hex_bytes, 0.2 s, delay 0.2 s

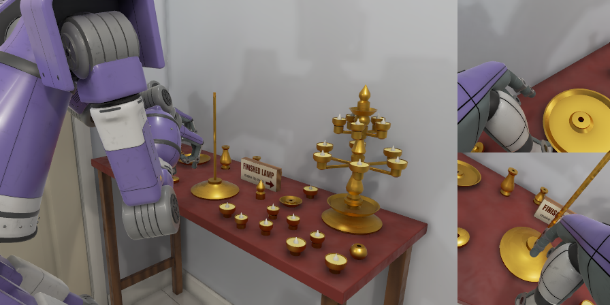R -119 335 980, -7 99 8, 77 1 63, 28, tips 15 13 125, 21 83 126, 5 29 80, -8 25 76. L -161 370 1384, 14 95 -28, -85 -3 -52, 41, tips 15 -13 125, 21 -98 127, 6 -40 64, -10 -38 59. Base. Camera 431, 0 29 96, 100 -1 0

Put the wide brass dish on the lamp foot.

A0E8F98AA7EB870892B338008008008008008008008117DC7FF8107DD7FC805805800800800906800800800800800800800800800800800800800800800
